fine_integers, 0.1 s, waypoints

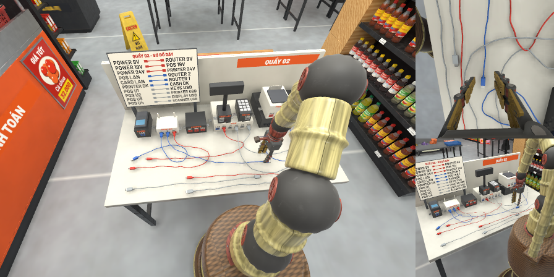R 393 -309 874, 1 1 -100, 97 -23 1, 50. Base. Camera 43 160 1734, 54 -21 -82, -36 -93 0
39310,-30862,87409,24606,19469,203,4982,0,0,0

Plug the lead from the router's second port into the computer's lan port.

38387,-32454,86059,24902,19143,20,4983,65,41,-1
